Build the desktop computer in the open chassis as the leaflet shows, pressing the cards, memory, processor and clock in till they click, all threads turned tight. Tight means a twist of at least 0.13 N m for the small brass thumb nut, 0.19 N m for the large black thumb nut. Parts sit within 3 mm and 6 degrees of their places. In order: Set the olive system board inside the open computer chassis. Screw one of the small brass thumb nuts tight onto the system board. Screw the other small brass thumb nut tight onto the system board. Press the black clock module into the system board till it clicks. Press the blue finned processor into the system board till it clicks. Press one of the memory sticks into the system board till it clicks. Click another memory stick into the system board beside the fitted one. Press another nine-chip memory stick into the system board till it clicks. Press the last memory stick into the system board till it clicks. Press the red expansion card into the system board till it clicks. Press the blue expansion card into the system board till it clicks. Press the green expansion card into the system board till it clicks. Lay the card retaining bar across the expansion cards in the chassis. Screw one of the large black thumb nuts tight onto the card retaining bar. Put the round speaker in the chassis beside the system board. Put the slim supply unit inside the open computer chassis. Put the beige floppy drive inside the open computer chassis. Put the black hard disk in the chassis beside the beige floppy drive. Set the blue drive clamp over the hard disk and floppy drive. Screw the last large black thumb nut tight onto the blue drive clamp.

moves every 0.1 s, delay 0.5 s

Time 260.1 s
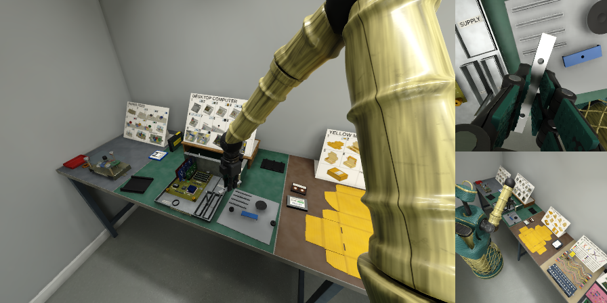C536 R500641383500600499565499424013e552488332 E490535

R465496540501462500500e490538524
R465495540501462500500
R465497540501462501500
R464498540501462501500
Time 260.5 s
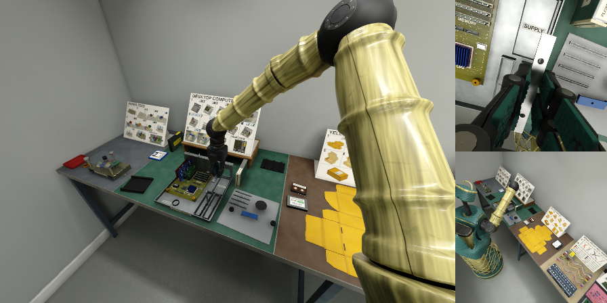C536 R485636400500600499596500472013e556501343 E490535

R464499540501462500500
R465500539501463500500e467543514
R467501536501465501500
R473503530501471501500
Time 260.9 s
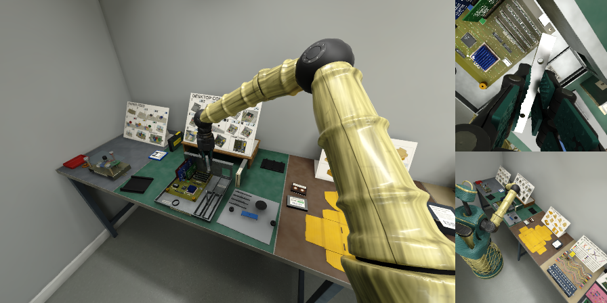C536 R469634418501600499596500529013e552518354 E490535

R479505523501478501500
R486508513501487500500
R493509504501494500500
R497506500
